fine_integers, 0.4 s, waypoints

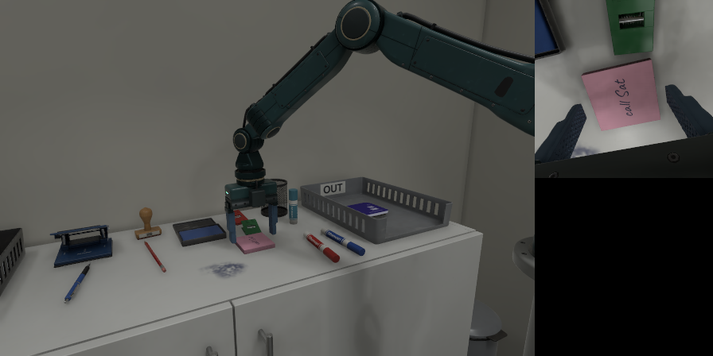R 548 -152 30, -1 -1 -100, -71 -71 1, 90. Camera 262 501 328, 34 -91 -23, -94 -35 -3
54809,-15207,2989,28951,-11959,-63,9000

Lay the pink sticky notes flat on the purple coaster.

54819,-15211,1549,28954,-11956,-34,9000
